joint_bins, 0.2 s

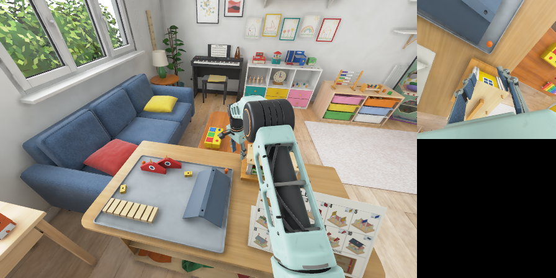R joints -19 56 -4 65 -7 53 64, 679 142 180, 14 -13 -98, 69 72 1, 60. Torso joints 443. Base. Camera 3 154 810, 75 17 -63, 22 -97 0

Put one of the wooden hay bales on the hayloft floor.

116 123 129 143 118 111 120 112 129 128 128 128
